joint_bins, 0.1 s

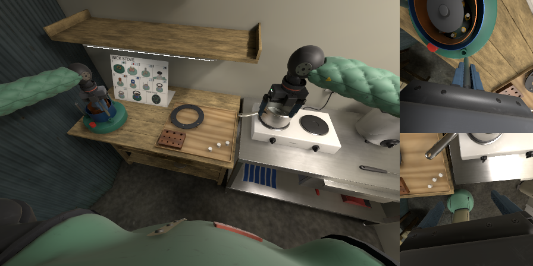R joints 71 61 -71 130 -95 98 -113, 586 -258 1125, 0 0 -100, 0 -100 0, 110. L joints 57 75 -69 99 80 -81 45, 701 596 974, 0 0 -100, 38 -93 0, 13. Torso joints 805. Base. Camera 136 9 1556, 60 5 -80, 9 -100 0

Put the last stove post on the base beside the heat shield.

128 128 128 128 128 128 128 255 126 127 128 127 127 130 127 0 128 128 128 128
